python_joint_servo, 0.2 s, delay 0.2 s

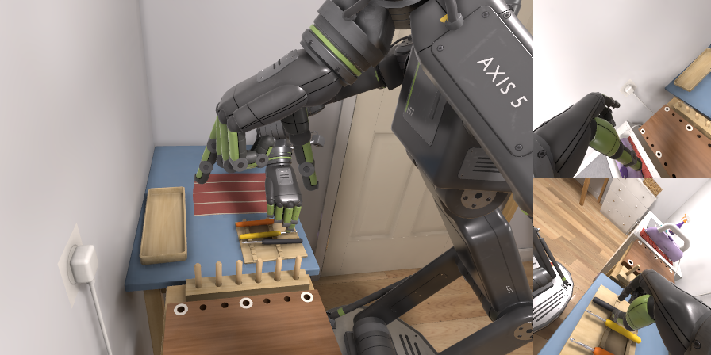R joints 55 26 -76 105 79 -64 -34, 348 31 68, 0 -1 -100, -23 97 -1, 9, tips 15 29 124, 15 63 126, 6 44 74, -10 40 66, -21 39 60. L joints 71 74 -33 117 79 -98 35, 424 355 377, 0 0 -100, -100 0 0, 72, tips 15 12 123, 15 -106 124, 6 -43 75, -10 -40 66, -22 -39 60. Torso joints 433. Base. Camera 423 676 565, -3 -86 -50, -100 -1 7
right.servo_j([0.966, 0.457, -1.324, 1.826, 1.384, -1.113, -0.595])
right.gripper.move(0.009)
right.move_thumb(0.015, 0.029, 0.124)
right.move_index(0.015, 0.063, 0.126)
right.move_middle(0.006, 0.044, 0.074)
right.move_ring(-0.010, 0.040, 0.066)
right.move_little(-0.021, 0.039, 0.060)
left.servo_j([1.246, 1.284, -0.584, 2.037, 1.375, -1.707, 0.615])
left.gripper.move(0.072)
left.move_thumb(0.015, 0.012, 0.123)
left.move_index(0.015, -0.106, 0.124)
left.move_middle(0.006, -0.043, 0.075)
left.move_ring(-0.010, -0.040, 0.066)
left.move_little(-0.022, -0.039, 0.060)
torso.move(0.433)
base.move(0.000, 0.000, 0.000)

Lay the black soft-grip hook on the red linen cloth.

right.servo_j([0.952, 0.455, -1.331, 1.811, 1.376, -1.102, -0.611])
right.move_thumb(0.015, 0.029, 0.125)
right.move_index(0.015, 0.064, 0.126)
right.move_middle(0.006, 0.043, 0.075)
left.gripper.move(0.071)
left.move_index(0.016, -0.106, 0.124)
